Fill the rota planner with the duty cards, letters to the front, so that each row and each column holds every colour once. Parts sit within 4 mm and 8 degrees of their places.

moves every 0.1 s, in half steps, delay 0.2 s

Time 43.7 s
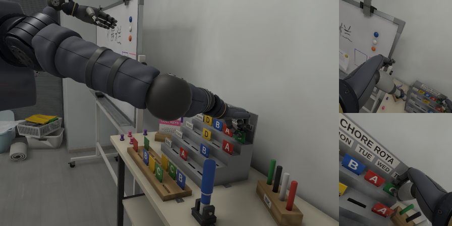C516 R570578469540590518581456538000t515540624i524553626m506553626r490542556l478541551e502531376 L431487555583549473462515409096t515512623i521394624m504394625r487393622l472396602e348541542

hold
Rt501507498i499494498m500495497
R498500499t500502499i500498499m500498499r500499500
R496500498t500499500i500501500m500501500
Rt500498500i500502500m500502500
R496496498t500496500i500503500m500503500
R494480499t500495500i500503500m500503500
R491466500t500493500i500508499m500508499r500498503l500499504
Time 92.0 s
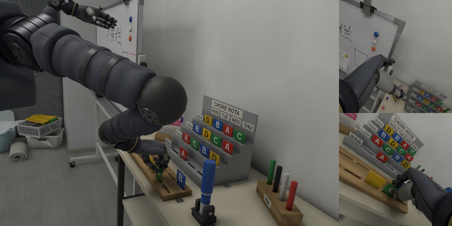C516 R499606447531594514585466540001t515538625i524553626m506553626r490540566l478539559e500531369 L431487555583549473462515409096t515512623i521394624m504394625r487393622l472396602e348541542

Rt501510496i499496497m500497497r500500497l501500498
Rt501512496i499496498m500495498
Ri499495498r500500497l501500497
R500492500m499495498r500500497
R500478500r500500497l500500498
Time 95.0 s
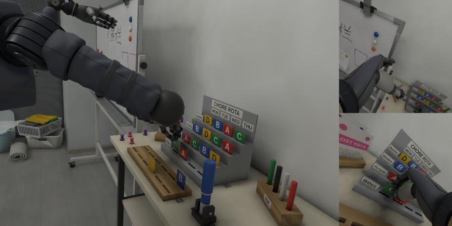C516 R512598499536593512584463539000t515539624i524552625m506553625r490542556l478541551e502544408 L431487555583549473462515409096t515512623i521394624m504394625r487393622l472396602e348541542

R503514499
R504510502
R507506503
R509506504
R507508503
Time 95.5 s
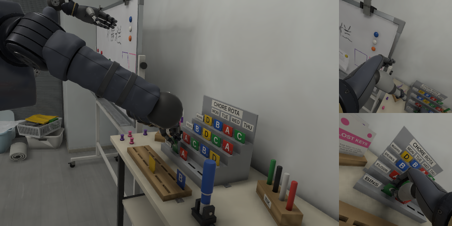C516 R513601499536593512584462539000t515539624i524552625m506553625r490542556l478541551e501546408 L431487555583549473462515409096t515512623i521394624m504394625r487393622l472396602e348541542

R504514502
R502520501
R500518500
R500510500
R500504500
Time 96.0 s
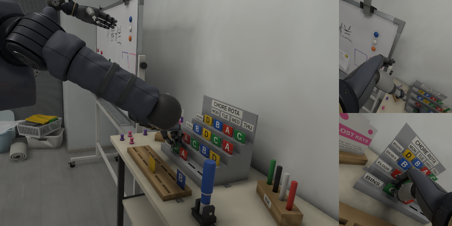C516 R514605499536593512584462539000t515539624i524553625m506553625r490542556l478541551e500547409 L431487555583549473462515409096t515512623i521394624m504394625r487393622l472396602e348541542

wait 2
R498500499t501508497i499497499m500496498r500501500
Rt500503499i500499500m500499499
R496500498t500499500i500501500m500501500r500499500
R496496498t500497500i500502500m500502500r500499500
R497480496t500496500i500503499m500502499
R496464494499494502500t500495500i500503499m500503499
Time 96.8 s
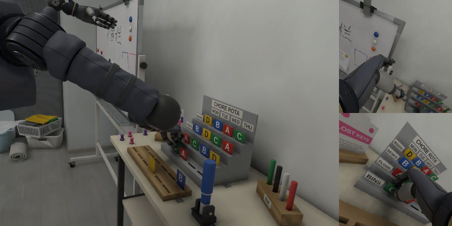C516 R514605499536593512584462539001t515539624i524555625m506555626r490542556l478541551e500547409 L431487555583549473462515409096t515512623i521394624m504394625r487393622l472396602e348541542

R491462482497476505500t500495501i500507500m500508500r500499504l500500503
R488470470496456509500t500496501l500499503e526444426
R488480465492438512500t500497500m500504500r500499507l501498506
R487486467489428513500t500498500i499501500
R488490470488424512500r500500504l500500503
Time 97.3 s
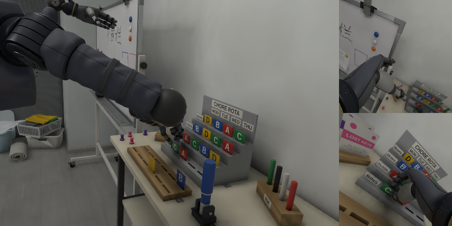C516 R512598495528594517574467558016t515532624i524563625m506564625r490540560l478541554e505537395 L431487555583549473462515409096t515512623i521394624m504394625r487393622l472396602e348541542

R487494472488426512500r500500502l500500502
R489494477491436509500r500500502
R492494480493446505500
R493496483494450504500l501500501e507450499
R493498486495456502500e509448509
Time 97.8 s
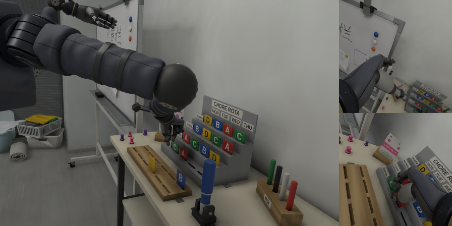C516 R507596488508598518527481594017t515531624i523563625m506563625r490540566l478539559e506523381 L431487555583549473462515409096t515512623i521394624m504394625r487393622l472396602e348541542

R495498487495464502500e506462510
R495500487493468501500e504478506
R494498488494468499500e501496503
R493498488494464499500e499508497
R488500483493452501500e497522496
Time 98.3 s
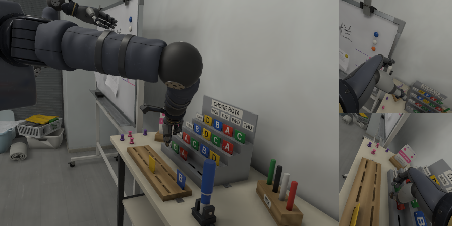C516 R506596484501599514492486599017t515531624i523563625m506563625r490540566l479539560e507515383 L431487555583549473462515409096t515512623i521394624m504394625r487393622l472396602e348541542

R485498480494442499500e498526504
R484498477494434499500
R483498474493428497500
R483500474493424497500
R482502474495424496500
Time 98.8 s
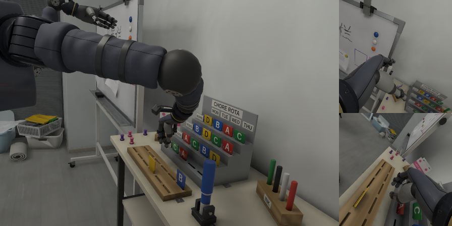C516 R503595478496600507446492584017t515531624i523563625m506563625r490540566l479539560e507520385 L431487555583549473462515409096t515512623i521394624m504394625r487393622l472396602e348541542

R482504472495424496500
R484504473495424496500e504502542
R484506473497426496500e504502546
R484506473498426495500e503500544
R483510470498424495500
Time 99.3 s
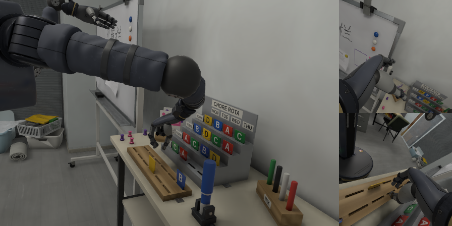C516 R498596471498600501404497529017t515531624i523563625m506563625r490540566l479539560e509522396 L431487555583549473462515409096t515512623i521394624m504394625r487393622l472396602e348541542

R484512473499426497500
R484522473498436499500
R486532473498450499500
R489536481500472500500
R495534493500490500500
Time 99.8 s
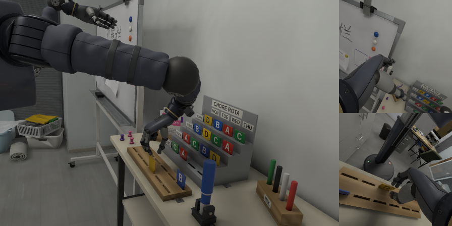C516 R494600463500600500406500466017t515531624i523563625m506563625r490540566l479539560e508524404 L431487555583549473462515409096t515512623i521394624m504394625r487393622l472396602e348541542

R498522499
hold
R502500501
hold
R500500500t500502500i500499500m500498500
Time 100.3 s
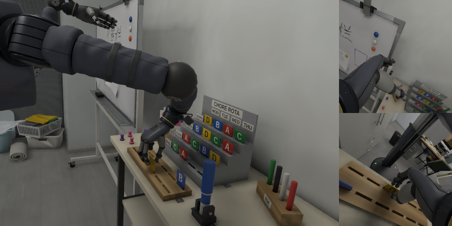C516 R493606462500600500409500458017t515531624i523563625m506563625r490540566l479539560e508526405 L431487555583549473462515409096t515512623i521394624m504394625r487393622l472396602e348541542

Rt500505500i500496500m500496500
hold
Rt500505500i500496500m500496500
Rt500504500i500496500m500496500
Rt500504500i500496500m500496500
Rt500504500i500496500m500496500
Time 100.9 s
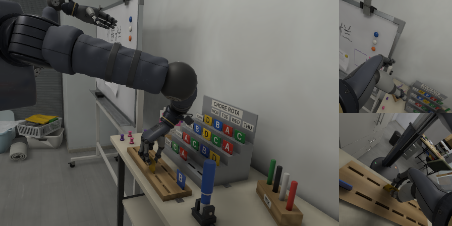C516 R493606462500600500409500458007t515536624i523558625m506559625r490540566l479539560e508526405 L431487555583549473462515409096t515512623i521394624m504394625r487393622l472396602e348541542

Rt500504500i500495500m500496500
Rt500501500i500495500m500495500
Rt500504499i500499500m500499500
Rt501509497i499498499m500499499r500500498l500500499
Rt501514495i499497498m499497498r500500497l500500497
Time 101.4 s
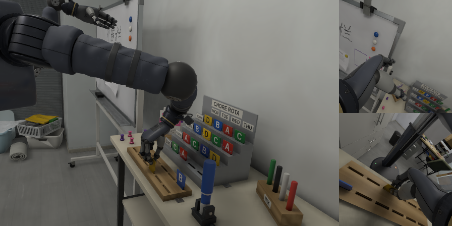C516 R493606462500600500409500458000t515538625i524553626m506553626r490540566l479539560e508526405 L431487555583549473462515409096t515512623i521394624m504394625r487393622l472396602e348541542

Rt501513495i499495497m499495497r500500497
R500488500t501513496i499493498m499494497r500500497l501500497e503488499
R500474500t501512496i498493498r500500497
R506464501500512500500r500500497l501501498
R514462502500528500500m500494497r500500497l500500498
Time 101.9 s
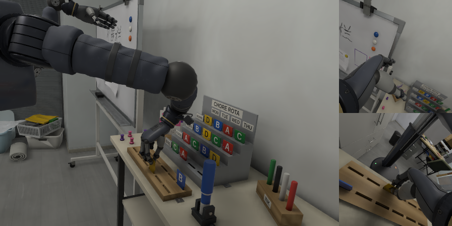C516 R493604462500600500409500458000t515541624i524554626m506554625r490540562l479539556e508524405 L431487555583549473462515409096t515512623i521394624m504394625r487393622l472396602e348541542

R521470501500548500500
R523480502499562502500i499493497r500501497l500500498
R523488502501570503500
R523490502501572503500e496488447
R521492501501572503500r500501499l500501499e495486446
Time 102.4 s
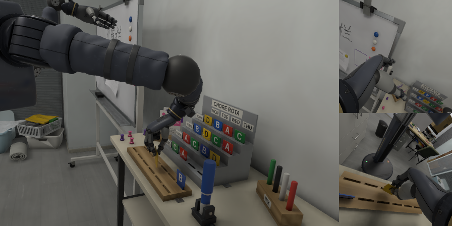C516 R498597462499600500400499495000t515541624i524553626m506554625r490540558l479540553e508522394 L431487555583549473461515409096t515512623i521394624m504394625r487393622l472396602e348541542

R523492502503572504500e492486443
R523492502505572504500
R523492502505572504500r499501499l500501499
R521494501505572504500
R522496500506572505500
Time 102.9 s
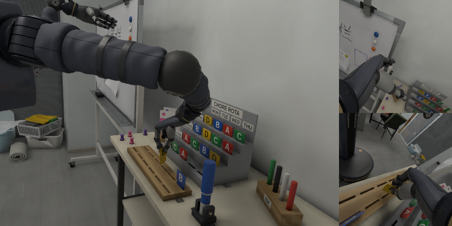C516 R504595463497600503419496559000t515541624i524553625m506554625r490541557l478541552e506518379 L431487555583549473462515409096t515512623i521394624m504394625r487393622l472396602e348541542

R523496502506572505500
R523496502507570503500
R521498501508564502500
R518498500508558502500
R515498501509552500500
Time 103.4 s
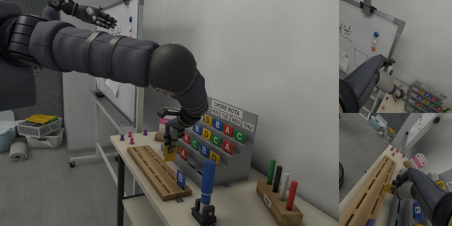C516 R510594464497599510472489595000t515541624i524553625m506554625r490542556l478542551e502515367 L431487555583549473461515409096t515512623i521394624m504394625r487393622l472396602e348541542

R513498502507542499500
R508498502506534501500
R508498502504530500500
R508500502504530500500
R508500502505530498500
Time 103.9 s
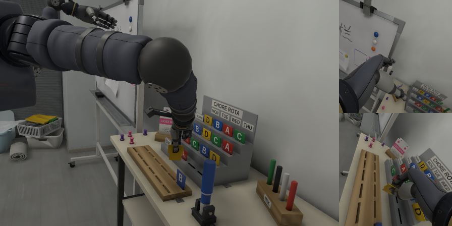C516 R514593464502599517512483598000t515541624i524553625m506554625r490542556l478542551e499514363 L431487555583549473462515409096t515512623i521394624m504394625r487393622l472396602e348541542

R509500500505534498500
R513498502506536496500
R513498502508538497500
R512500503508542497500
R517500506510556494500
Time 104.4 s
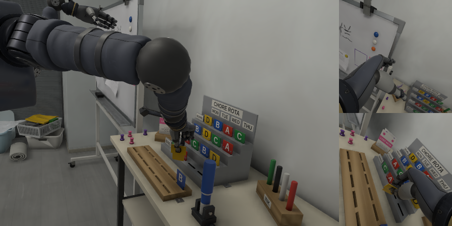C516 R517593465509598520540478589000t515541624i524553625m506554625r490542556l478542551e499514362 L431487555583549473462515409096t515512623i521394624m504394625r487393622l472396602e348541542

R519502507511566490500
R523504507512572488500
R525508508509566486500
R523516509505546489500
R517520506503526495500
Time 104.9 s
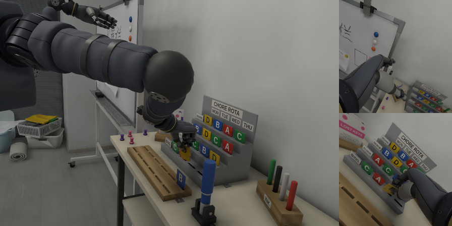C516 R522594466528594520578466553000t515541624i524553625m506554625r490542556l478542551e503523373 L431487555583549473462515409096t515512623i521394624m504394625r487393622l472396602e348541542

R511512501
hold
hold
hold
R497510501500504500500
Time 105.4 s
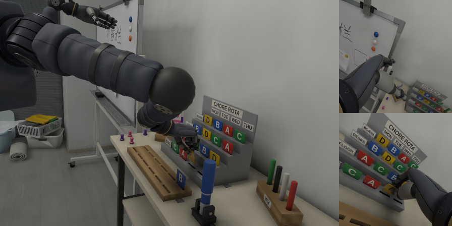C516 R526596467534593516584462538000t515541624i524553625m506554625r490542556l478542551e504527377 L431487555583549473462515409096t515512623i521394624m504394625r487393622l472396602e348541542

R496518500
R496522498
R500518500500502500500
R507512503
R514506507
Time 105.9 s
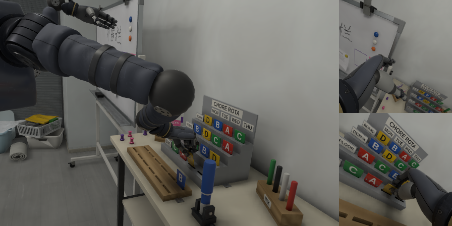C516 R525600467534593515585462537000t515541624i524553625m506554625r490542556l478542551e504529379 L431487555583549473462515409096t515512623i521394624m504394625r487393622l472396602e348541542

R516504508
R514508507
R509512504
R504516502
R500514500t503512496i498493497m500493497r500501500
